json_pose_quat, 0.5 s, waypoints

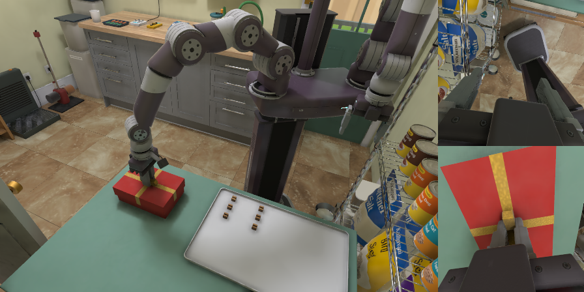R 173 -624 85, -1 0 -100, -83 56 1, 16. L 252 68 277, -1 0 -100, -56 -83 0, 94. Base. Camera 794 -519 738, -75 17 -64, 19 98 4
{"right": {"position": [0.173, -0.624, 0.085], "rotation": [0.004, 0.470, -0.882, -0.002], "gripper": 0.016}, "left": {"position": [0.252, 0.068, 0.277], "rotation": [0.001, -0.956, 0.293, 0.004], "gripper": 0.094}, "base": [0.000, 0.000, 0.000]}

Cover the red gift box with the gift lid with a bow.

{"right": {"position": [0.173, -0.623, 0.087], "rotation": [0.004, 0.470, -0.883, -0.003], "gripper": 0.036}}
